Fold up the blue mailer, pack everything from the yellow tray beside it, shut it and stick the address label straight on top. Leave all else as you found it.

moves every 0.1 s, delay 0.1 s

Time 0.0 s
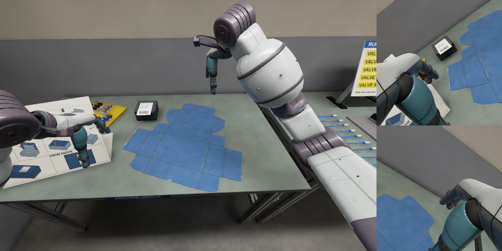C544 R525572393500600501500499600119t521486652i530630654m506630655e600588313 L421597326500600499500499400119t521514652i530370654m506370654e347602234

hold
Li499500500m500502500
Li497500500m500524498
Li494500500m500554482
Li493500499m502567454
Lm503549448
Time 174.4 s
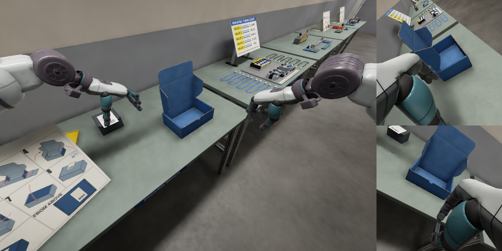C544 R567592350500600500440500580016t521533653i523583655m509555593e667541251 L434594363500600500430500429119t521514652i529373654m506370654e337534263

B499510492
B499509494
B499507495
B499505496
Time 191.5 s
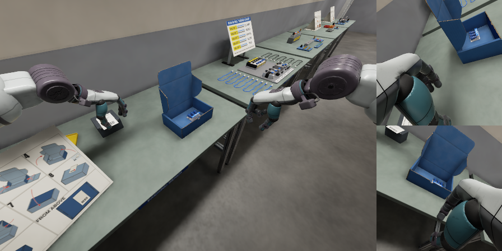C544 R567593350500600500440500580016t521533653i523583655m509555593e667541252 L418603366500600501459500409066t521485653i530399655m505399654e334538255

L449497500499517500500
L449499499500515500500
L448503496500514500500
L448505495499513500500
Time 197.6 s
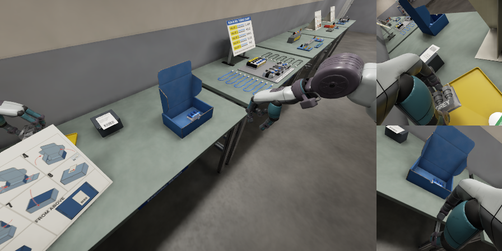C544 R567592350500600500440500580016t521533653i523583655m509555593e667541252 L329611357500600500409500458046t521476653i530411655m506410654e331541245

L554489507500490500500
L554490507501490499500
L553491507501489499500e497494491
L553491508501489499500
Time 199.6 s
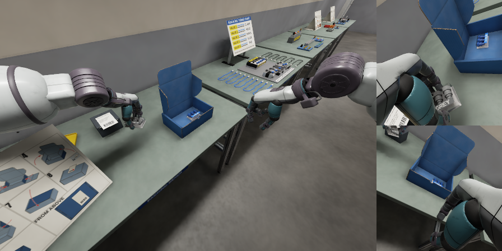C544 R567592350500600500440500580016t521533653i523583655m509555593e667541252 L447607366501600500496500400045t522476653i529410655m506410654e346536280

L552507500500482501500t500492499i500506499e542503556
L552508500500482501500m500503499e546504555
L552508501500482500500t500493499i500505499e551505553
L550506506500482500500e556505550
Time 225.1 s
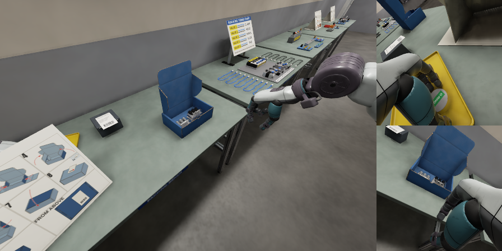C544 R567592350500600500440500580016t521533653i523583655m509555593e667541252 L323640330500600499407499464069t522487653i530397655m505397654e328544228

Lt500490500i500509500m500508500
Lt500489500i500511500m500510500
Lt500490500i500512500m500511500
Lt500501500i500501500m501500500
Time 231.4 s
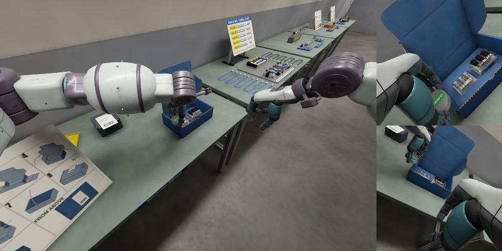C544 R567592350500600500440500580016t521533653i523583655m509555593e667541252 L490612377500600500550500413043t521474653i530411655m506410654e393545321

L522505538501486500500e545505517
L503508536501490500500
L485513532501494500500
L478518526501497500500
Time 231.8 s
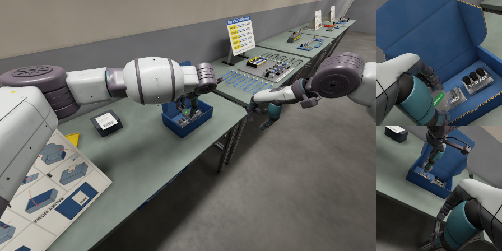C544 R567592350500600500440500580016t521533653i523583655m509555593e666541252 L498614393500600499567499426043t521474653i530411655m506410654e411548329

L482524518501498500500
L490529510e499512499
L497531503e501512499
L500524500e501510499
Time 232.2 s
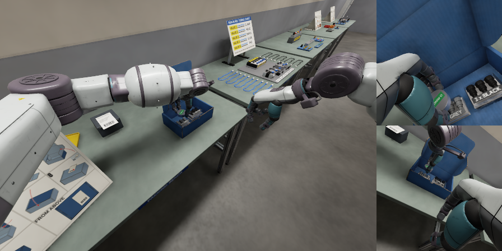C544 R567592350500600500440500580016t521533653i523583655m509555593e667541252 L492624402500600500570499429043t521474653i530411655m506410654e411553328

L499515500
L499511500
L499509500t501492499i499505499m500502500
L500506500t500497500i500502500m500501500
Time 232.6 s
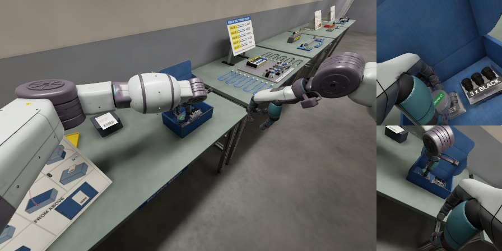C544 R567592350500600500440500580016t521533653i523583655m509555593e667541252 L492632402500600500570500428043t521474653i530411655m506410654e411556328

L500502500t500501500i500499500m500499500
hold
Lt500501500i500499500m500499500
Lt500501500i500499500m500499500
Lt500503500i500497500m500497500
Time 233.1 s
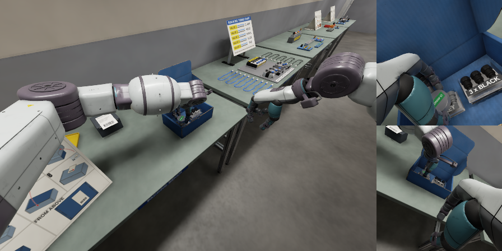C544 R567592350500600500440500580016t521533653i523583655m509555593e667541252 L492634402500600500570500428047t521476653i530409655m505409654e411557328

Lt500507500i500493500m500493500
Li500493500
hold
Lm500498500
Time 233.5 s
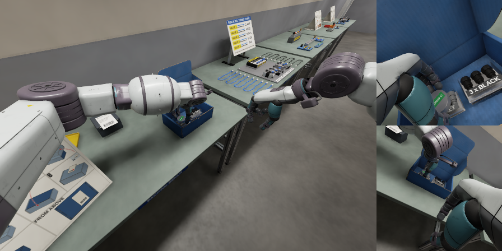C544 R567592350500600500440500580016t521533653i523583655m509555593e667541252 L492634402500600500570500428058t521481653i530403655m505403655e411557328

Lm500498500
hold
Lm501498500
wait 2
L500490500
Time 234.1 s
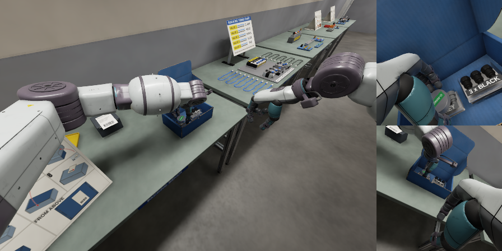C544 R567592350500600500440500580016t521533653i523583655m509555593e667541252 L492634402500600500570500428062t521483653i530401655m506400655e411557328

L500479500
L501466499e497482501
L504461495m499501500e498478502
L513466485499502500500e501482502
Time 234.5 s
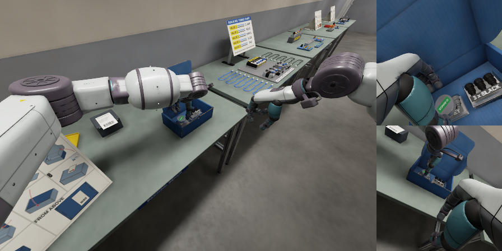C544 R567592350500600500440500580016t521533653i523583655m509555593e667541252 L493620401500600501570500428062t521483653i530401655m506400655e410551328

L520478473499504500500e503490502
L515483468500507501500e495492499
L504487465500510501500e483493495
L486489464499513500500e465492487
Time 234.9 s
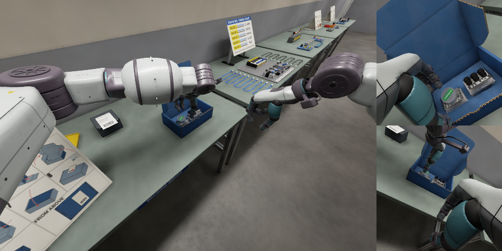C544 R567592350500600500440500580016t521533653i523583655m509555593e667541252 L498613390500600501564501423062t521483653i530401655m505401655e409547328

L472491463499516500500e450491479
L465490465499518500500e445490474
L466490468499518500500t500498500i500502500m500502500e445491471
L469486478499518499500t500496500m500501500e449490469
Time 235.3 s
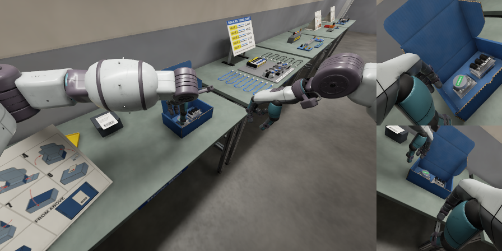C544 R567592350500600500440500580016t521533653i523583655m509555593e667541252 L485607373500600501540501408061t521483653i530402655m505401655e386542317

L472482488500518500500t500499500m500501500e454488469
L474478498500518500500t500499500m500501500
L475476504500518499500
L475474507501518499500
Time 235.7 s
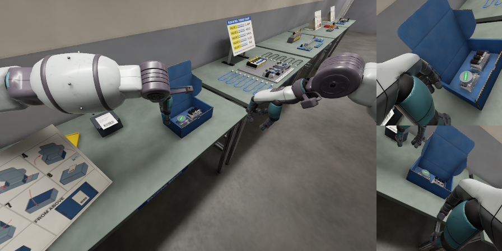C544 R567592350500600500440500580016t521533653i523583655m509555593e667541252 L474598371500600502514502401058t521481653i530403655m505403655e368538305

L476475507501518499500
L476474508501518499500e473489471
L476474508502517499500
L476474508502517499500
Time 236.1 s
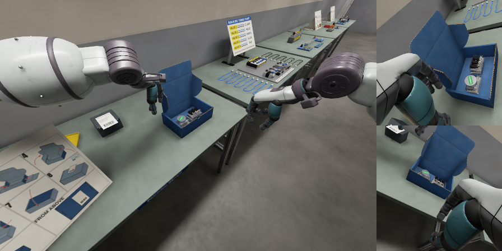C544 R567592350500600500440500580016t521533653i523583655m509555593e667541252 L464587374501600504487504401058t521481653i530403655m505403655e356533292

L475475508501518499500
L475474508501518499500
L476475508501517499500
L476474508502517499500
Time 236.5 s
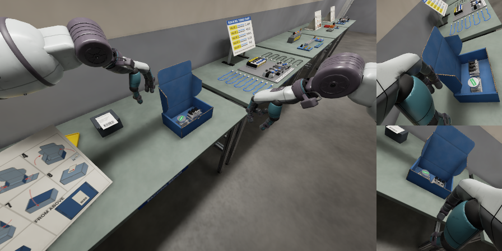C544 R567592350500600500440500580016t521533653i523583655m509555593e667541252 L455577377503600505464506407058t521481653i530403655m505403655e350532284

L476474508502518499500e490495484
L476475508501518500500e492494487
L478476507501516500500
L486485505501510499500
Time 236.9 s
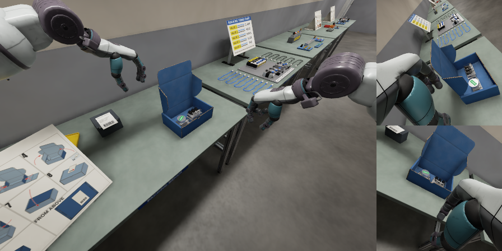C544 R567592350500600500440500580016t521533653i523583655m509555593e667541252 L445566381505600507440509420058t521481653i530403655m505403655e346530278

L495497502
hold
hold
hold
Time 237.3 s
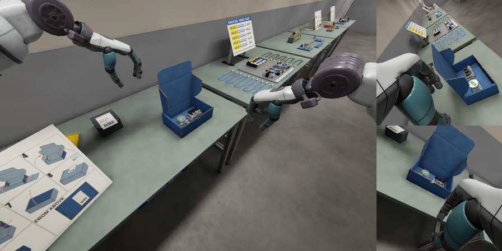C544 R567592350500600500440500580016t521533653i523583655m509555593e667541252 L442564382506600507436509424058t521481653i530403655m505403655e345530276

hold
hold
L500501500
L500501500
hold
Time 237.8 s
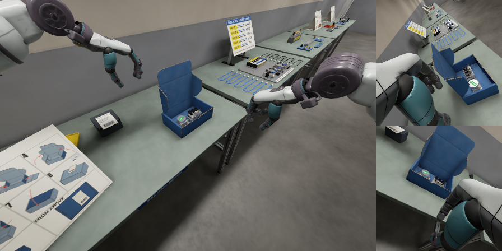C544 R567592350500600500440500580016t521533653i523583655m509555593e667541252 L442564382506600507436509424058t521481653i530403655m505403655e345530276

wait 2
B501498502
B501495504
B501492505
B502490507
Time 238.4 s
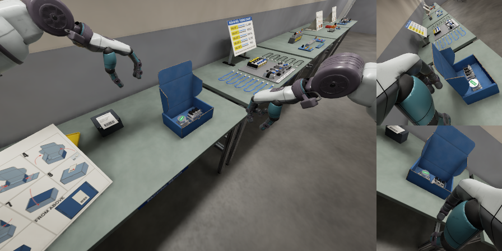C544 R567592350500600500440500580016t521533653i523583655m509555593e667541252 L442564381506600507436509424058t521481653i530403655m505403655e345530276

B503488509
L500500500 B503486511
B504484512
B504482514
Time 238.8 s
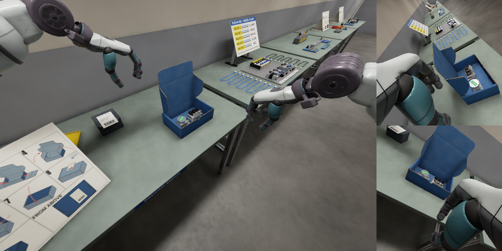C544 R567592350500600500440500580016t521533653i523583655m509555593e667541252 L442564381506600507436509424058t521481653i530403655m505403655e345530276

B505480516
B505477518
B506475519
B506474520
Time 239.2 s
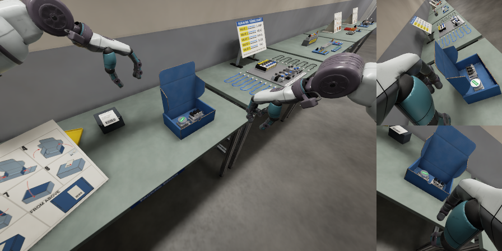C544 R567592350500600500440500580016t521533653i523583655m509555593e667541252 L442564381506600507436509424058t521481653i530403655m505403655e345530276

B507472521
B507470523
B507469524
B508467525
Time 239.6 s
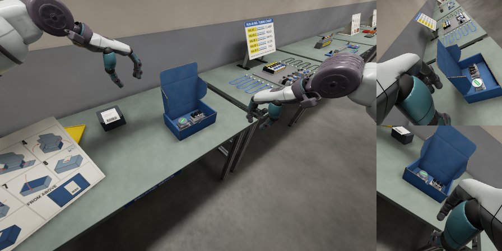C544 R567592350500600500440500580016t521533653i523583655m509555593e666541250 L442564381506600507436509424058t521481653i530403655m505403655e344530277

B508466526
B509465528
B509464528
B509462529
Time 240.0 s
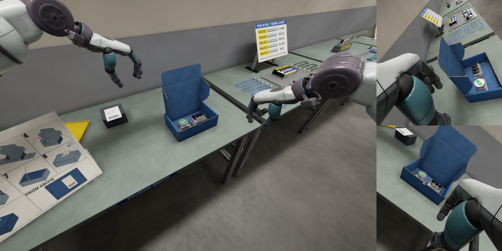C544 R567592350500600500440500580016t521533653i523583655m509555593e665541250 L442564381506600507436509424058t521481653i530403655m505403655e343530278

B509462529
B509461530
B510461530
B510461530
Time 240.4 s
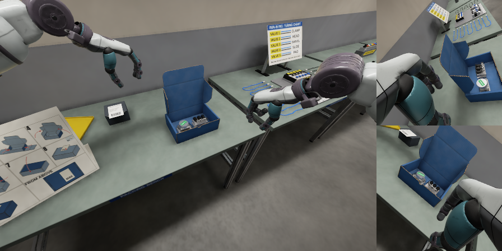C544 R567592350500600500440500580016t521533653i523583655m509555593e665541249 L442564381506600507436509424058t521481653i530403655m505403655e343530278

B510460530
B510460531
B510460531
B509461531
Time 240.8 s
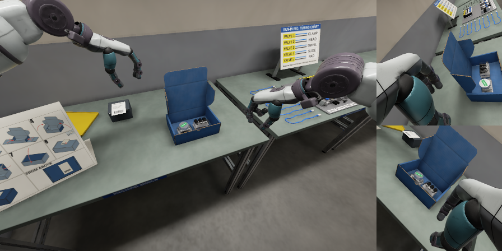C544 R567592350500600500440500580016t521533653i523583655m509555593e665541249 L442564381506600507436509424058t521481653i530403655m505403655e343530278

B509461530
B509461530
B509462529
B509463529
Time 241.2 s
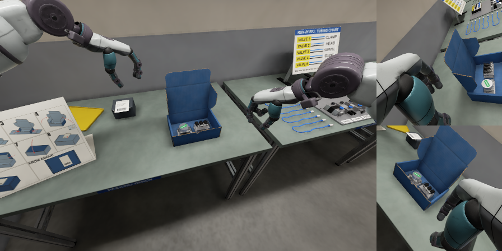C544 R567592350500600500440500580016t521533653i523583655m509555593e667541252 L442564381506600507436509424058t521481653i530403655m505403655e345530276

B509464528
B509465527
B508466526
B508467525
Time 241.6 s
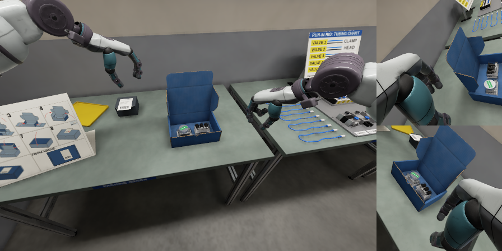C544 R567592350500600500440500580016t521533653i523583655m509555593e666541250 L442564381506600507436509424058t521481653i530403655m505403655e343530277

B508468524
B507470523
B506472522
B506474520
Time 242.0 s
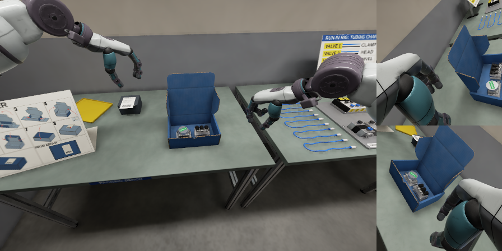C544 R567592350500600500440500580016t521533653i523583655m509555593e666541250 L442564381506600507436509424058t521481653i530403655m505403655e343530277

B506476519
B505477517
B505479516
B504482514
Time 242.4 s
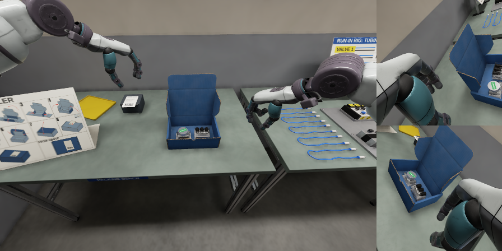C544 R567592350500600500440500580016t521533653i523583655m509555593e666541250 L442564381506600507436509424058t521481653i530403655m505403655e344530277

B504484512
B503486511
B503488509
B502491507
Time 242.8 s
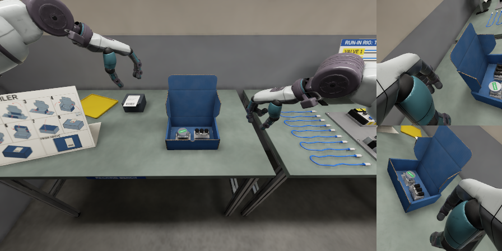C544 R567592350500600500440500580016t521533653i523583655m509555593e666541251 L442564381506600507436509424058t521481653i530403655m505403655e344530277

B501493505
B501495504
hold
hold
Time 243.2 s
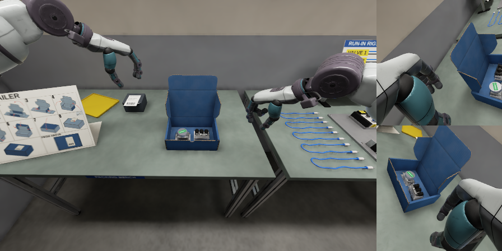C544 R567592350500600500440500580016t521533653i523583655m509555593e667541252 L442564381506600507436509424058t521481653i530403655m505403655e344530276

hold
Lt500502500i499497500m500502499
Lt500510501i497488501m501518491
Lt500519501i494481501m501532472
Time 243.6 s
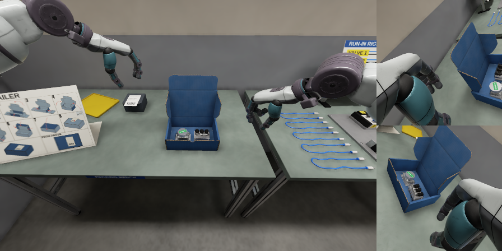C544 R567592350500600500440500580016t521533653i523583655m509555593e667541252 L442564381506600507436509424059t521482653i530402655m505404654e345530276

Lt500525499i493474498m502538454
Lt501519499i495482498m503524451
Lt501511499i497490498
Lt500508499i499495499
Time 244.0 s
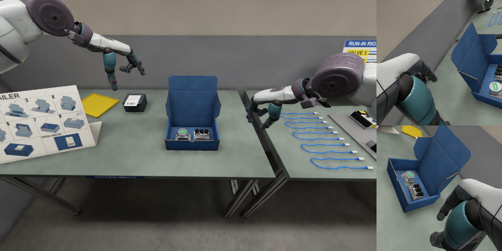C544 R567592350500600500440500580016t521533653i523583655m509555593e667541252 L442564381506600507436509424078t522508653i523374654m508445602e345530276

Lm500501495
hold
Lt499500500i500501500
R491493509499504502500 L507500498t500496501i499504501
